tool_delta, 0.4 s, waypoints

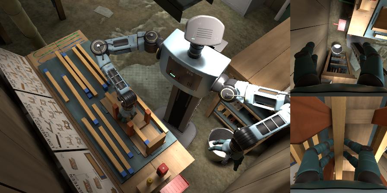R -41 1290 589, -5 100 -4, 78 6 63, 19, tips 19 -17 131, 19 18 131, -19 18 131, -19 -17 131. L 410 1042 301, 0 100 0, -75 0 66, 112, tips 19 66 131, 19 -66 131, -19 -66 131, -19 66 131. Base. Camera 1414, 4 87 50, 100 -5 0

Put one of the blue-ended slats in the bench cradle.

R496498520501500500486t500510496i500484493m500484493r500516494 L500500500i500500500m500500500r500500500 B500500500
